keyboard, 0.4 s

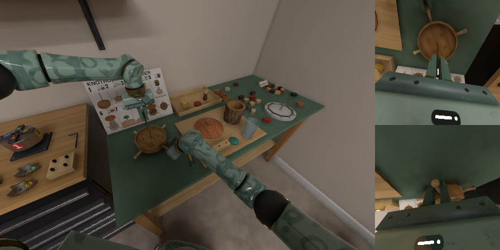R -90 517 357, -52 77 37, -58 0 -82, 12. L -193 366 428, 0 100 0, -90 0 -44, 8. Base. Camera 554, 0 70 72, 100 0 0

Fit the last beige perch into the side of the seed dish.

R> d10 s7 x12 L> a3 w1 x8
